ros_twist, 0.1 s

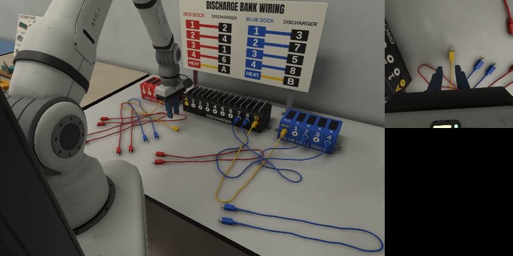R 527 -256 830, 0 1 -100, -65 76 1, 26. Base. Camera -309 -173 1316, 82 -15 -56, -21 -98 -4

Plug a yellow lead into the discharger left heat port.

twist: {linear: {x: -0.027, y: -0.004, z: -0.004}, angular: {x: 0.00, y: -0.01, z: -0.09}}
gripper: {position: 0.026}
cmd_vel: {linear: {x: 0.000, y: 0.000}, angular: {z: 0.00}}
